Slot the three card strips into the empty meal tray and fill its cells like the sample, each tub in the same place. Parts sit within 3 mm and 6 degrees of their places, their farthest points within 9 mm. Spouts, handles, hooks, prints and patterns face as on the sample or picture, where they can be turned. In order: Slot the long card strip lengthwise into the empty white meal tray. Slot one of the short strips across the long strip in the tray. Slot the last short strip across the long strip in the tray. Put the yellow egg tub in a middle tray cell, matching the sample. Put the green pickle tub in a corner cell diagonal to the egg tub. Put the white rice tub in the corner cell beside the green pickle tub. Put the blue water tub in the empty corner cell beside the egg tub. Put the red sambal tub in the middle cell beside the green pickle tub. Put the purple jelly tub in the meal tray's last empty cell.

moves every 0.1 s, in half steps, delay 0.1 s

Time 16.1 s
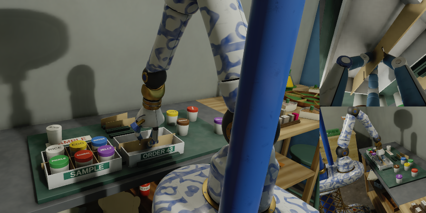C520 R495604439495599514450485585000t500493645i505505646m495505646e523475392

R499506494
hold
R500504498502500500500
hold
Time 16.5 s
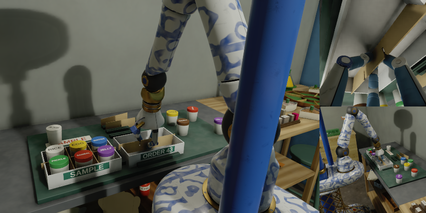C520 R494605439495598519450481584000t500493645i505505646m495505646e521475390

hold
R501504496504500499500
R501506494509500498500
R501506494509500498500
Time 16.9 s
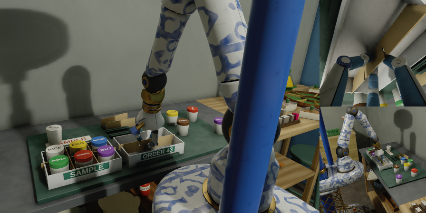C520 R494605439495597522450478584000t500494645i505505646m495505646e521475389

hold
R500504498500500500500
hold
hold
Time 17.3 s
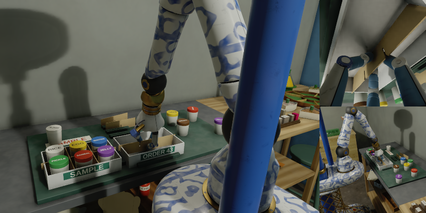C520 R494605439495597524450477583000t500494645i505505646m495505646e519475387

R500504498500500498500
R500506498501500496500
R500508498503500497500
R500508500503500497500
